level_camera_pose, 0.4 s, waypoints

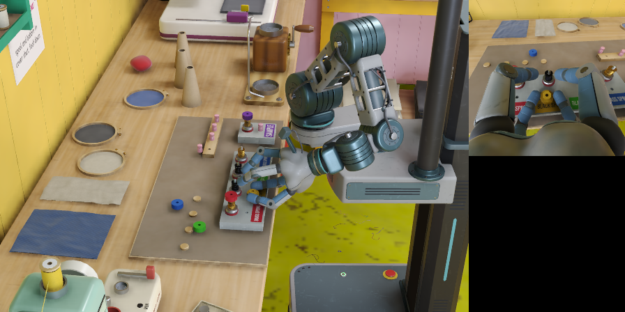R 24 1027 1502, -88 45 19, 45 63 63, 47, tips 0 -34 157, 33 0 157, 0 32 157, -32 0 157. Base. Camera 1096, -1 54 84, 100 1 0
R506757626412545519545563563047t500500500i500500500m500500500r500500500 B500500500

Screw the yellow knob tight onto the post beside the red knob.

R506758626412545519545563563050t500499501i502500501m500503501r498500500
